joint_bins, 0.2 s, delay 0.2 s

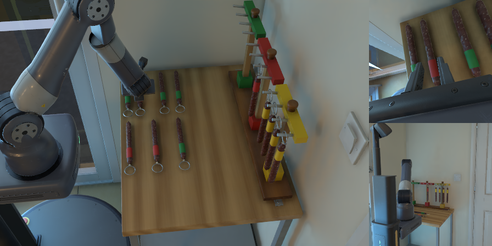R joints -28 49 108 88 35 37, 374 314 57, -1 64 -77, 100 1 0, 29. Torso joints 536. Base. Camera 412 -746 1078, 8 65 -75, 99 -11 1

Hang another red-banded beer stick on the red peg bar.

128 135 126 135 128 119 68 128 128 128 128
